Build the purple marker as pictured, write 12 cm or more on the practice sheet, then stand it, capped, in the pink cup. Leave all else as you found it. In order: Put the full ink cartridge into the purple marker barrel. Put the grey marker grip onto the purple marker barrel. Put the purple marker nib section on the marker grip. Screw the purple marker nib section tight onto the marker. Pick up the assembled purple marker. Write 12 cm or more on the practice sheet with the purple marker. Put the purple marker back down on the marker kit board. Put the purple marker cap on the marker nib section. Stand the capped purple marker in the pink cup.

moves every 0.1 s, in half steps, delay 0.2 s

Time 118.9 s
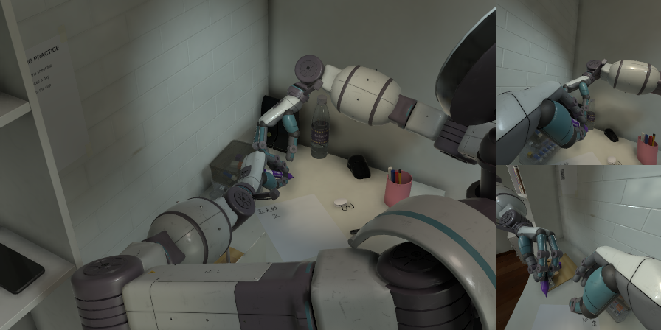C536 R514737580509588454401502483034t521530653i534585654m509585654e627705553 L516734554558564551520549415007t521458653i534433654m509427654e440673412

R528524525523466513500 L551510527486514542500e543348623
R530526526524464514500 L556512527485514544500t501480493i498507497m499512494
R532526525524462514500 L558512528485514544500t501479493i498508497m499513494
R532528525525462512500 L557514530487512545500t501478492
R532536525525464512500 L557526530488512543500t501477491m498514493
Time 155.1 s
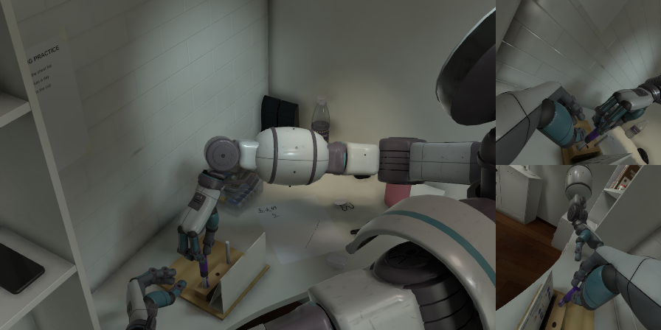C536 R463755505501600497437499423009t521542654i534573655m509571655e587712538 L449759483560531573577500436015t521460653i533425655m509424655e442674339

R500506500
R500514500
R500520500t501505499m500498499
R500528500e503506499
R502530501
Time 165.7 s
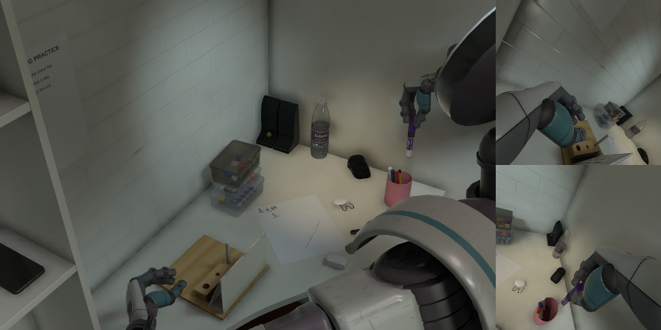C536 R609722601497600500464499593011t521543653i534574655m509574654e722641526 L449759483560531573577500436015t521460653i533425655m509424655e442674339

R502546492503500504500
R500550496t502514496m499494498
R500550500
R500554500
R500558500
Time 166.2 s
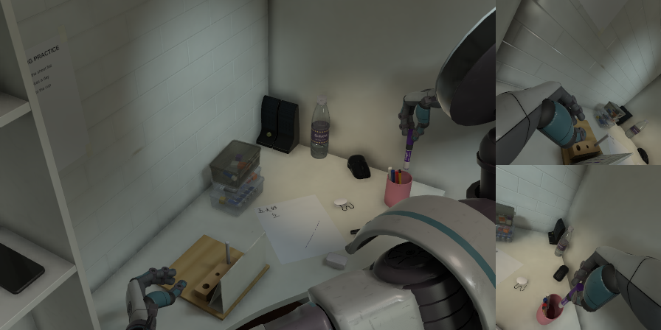C536 R609733599494600502464496593011t521543653i534574655m509574654e721642527 L449759483560531573577500436015t521460653i533425655m509424655e442674339

R500564500
R500568500
R500570500
R500566500
R500552500
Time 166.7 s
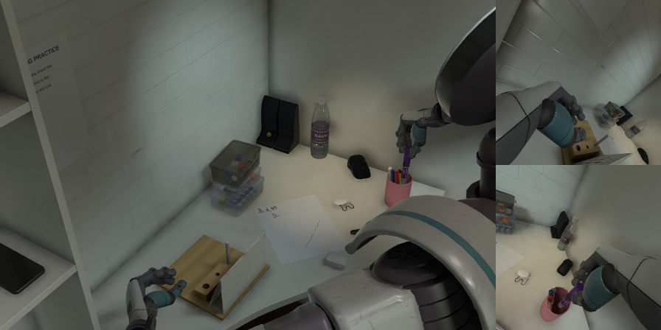C536 R609751599494600502464496593010t522543653i534574655m508574654e719652530 L449759483560531573577500436015t521460653i533425655m509424655e442674339

R500536500
R500526500
R501522498
hold
R500504500
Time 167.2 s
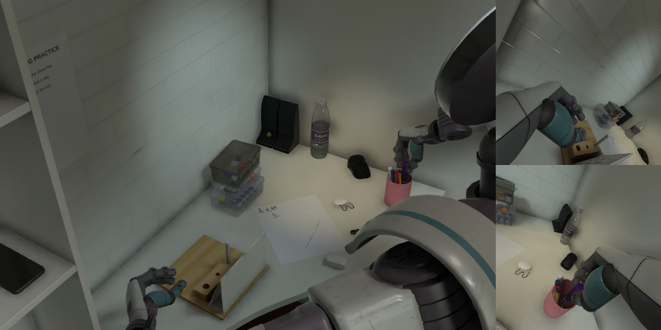C536 R609762599494600502464496593010t522543653i534574655m508574654e717658531 L449759483560531573577500436015t521460653i533425655m509424655e442674339

hold
hold
hold
R500504500
R500508500
R500508500
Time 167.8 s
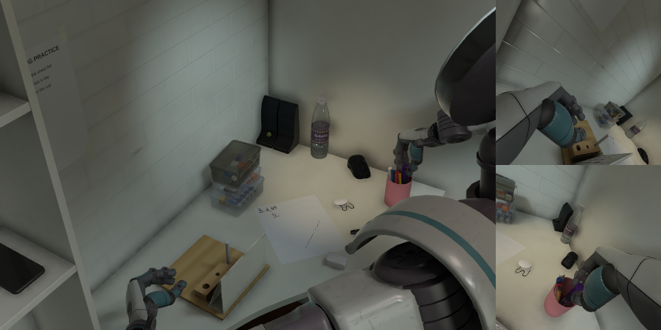C536 R609763599494600502464496593010t522543653i534574655m508574654e717658531 L449759483560531573577500436015t521460653i533425655m509424655e442674339

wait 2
Rt501507498i499496499m500497499
Rt500499500i500499500m500499500
Ri500501500m500501500
hold
Rt500500499i500502500m500502500
Rt500499500m500502500
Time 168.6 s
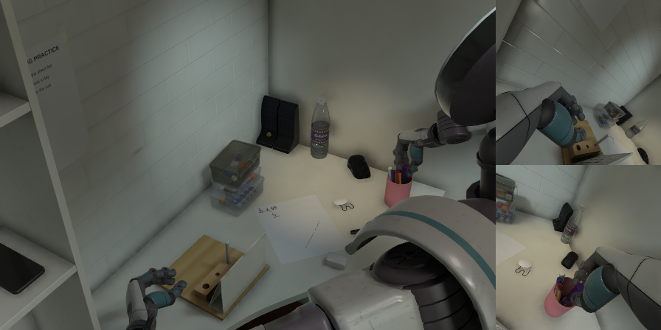C536 R609763599494600502464496593013t521541653i534575655m508575654e717658531 L449759483561531573577500436015t521460653i533425655m509424655e442674339

Rt500495500i500505500m500506500
Rt500490500i500509499m500510500
Rt500492500i500507499m500507500
Rt500496500i500503500m501503500
Rm501499500
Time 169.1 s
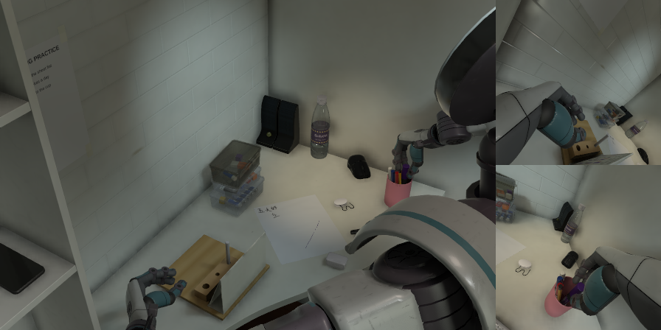C536 R609764599494600502464496593030t521533653i534583654m508584654e717659532 L449759483560531573577500436015t521460653i533425655m509424655e442674339

hold
R500488500
R500468500
R500448500
R501436498
R500428491504500502500
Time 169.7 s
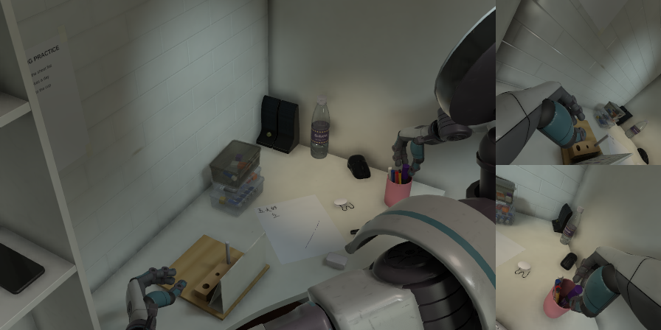C536 R609760599494600502465496593030t521533653i534583655m509583654e717657531 L449759483560531573577500436015t521460653i533425655m509424655e442674339

R502424479508500502500
R508438457516500503500e522442473 Le500498500
R513458433525500503500
R514474416531500504500
R515484409533500505500
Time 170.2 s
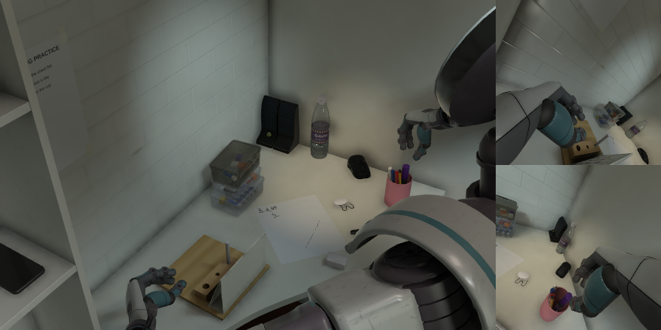C536 R610741591492599514465484592030t521533653i534583655m509583654e723641525 L449759483561531573577500436015t521460653i533425655m509424655e442674339

R513488409535500506500
R512488410535500506500
R508490428527500504500
R504496464
hold
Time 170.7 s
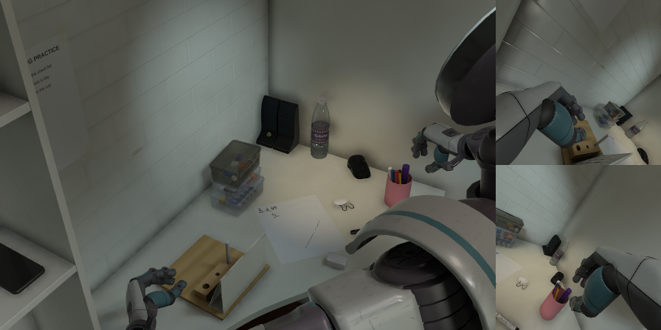C536 R613736570488590542467456583030t521533653i534583655m509583654e725635521 L449759483561531573577500436015t521460653i533425655m509424655e442674339

R499504502500500500500
hold
hold
hold
hold
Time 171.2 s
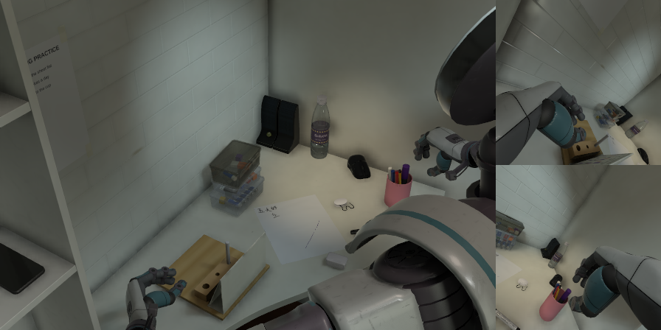C536 R613737569487589544467455583030t521533653i534583655m509583654e725635521 L449759483560531573577500436015t521460653i533425655m509424655e442674339

hold
hold
hold
hold
hold
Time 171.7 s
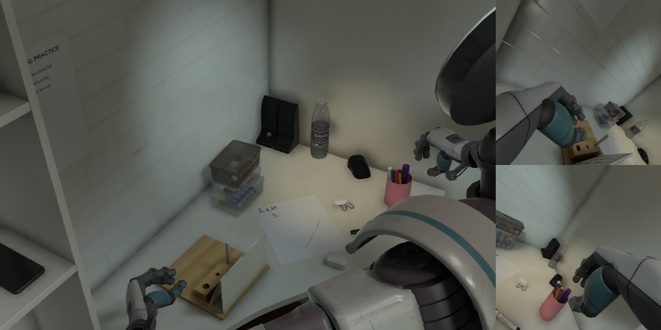C536 R613737569487589544467455583030t521533653i534583655m509583654e725635521 L449759483560531573577500436015t521460653i533425655m509424655e442674339

hold
hold
hold
hold
hold
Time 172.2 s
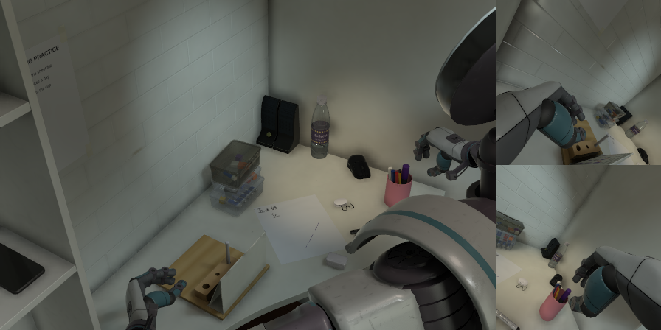C536 R613737569487589544467455583030t521533653i534583655m509583654e725635521 L449759483560531573577500436015t521460653i533425655m509424655e442674339

done
